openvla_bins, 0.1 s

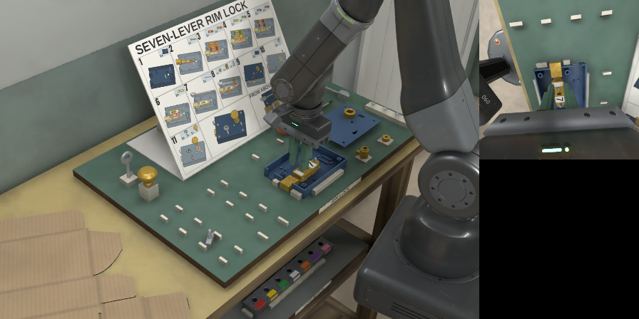R 124 4 1317, -2 79 62, -71 -44 55, 18. Base. Camera 1694, 2 -79 -61

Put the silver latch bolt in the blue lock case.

133 116 140 128 141 138 42 128 128 128
